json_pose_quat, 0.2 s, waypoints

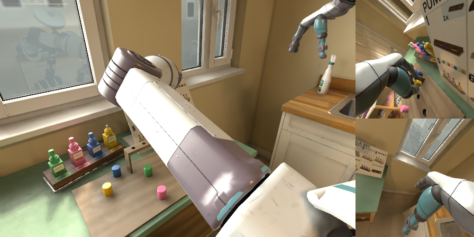R 706 -281 1319, 0 0 -100, 100 0 0, 119, tips 21 -14 152, 30 130 154, 6 130 155. L 814 356 1006, -36 7 -93, 17 -98 -14, 8, tips 21 -42 153, 34 -75 155, 9 -66 153. Base. Camera 36 400 1455, 86 -21 -46, -24 -97 -2
{"right": {"position": [0.706, -0.281, 1.319], "rotation": [0.000, -0.707, -0.707, 0.001], "gripper": 0.119, "thumb": [0.021, -0.014, 0.152], "index": [0.030, 0.130, 0.154], "middle": [0.006, 0.130, 0.155]}, "left": {"position": [0.814, 0.356, 1.006], "rotation": [0.053, -0.977, -0.098, 0.180], "gripper": 0.008, "thumb": [0.021, -0.042, 0.153], "index": [0.034, -0.075, 0.155], "middle": [0.009, -0.066, 0.153]}, "base": [0.000, 0.000, 0.000]}

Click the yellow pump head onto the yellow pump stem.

{"right": {"position": [0.706, -0.281, 1.320]}, "left": {"position": [0.787, 0.344, 1.010], "rotation": [0.052, -0.977, -0.098, 0.181], "gripper": 0.000, "thumb": [0.022, -0.046, 0.151], "index": [0.033, -0.070, 0.153]}}
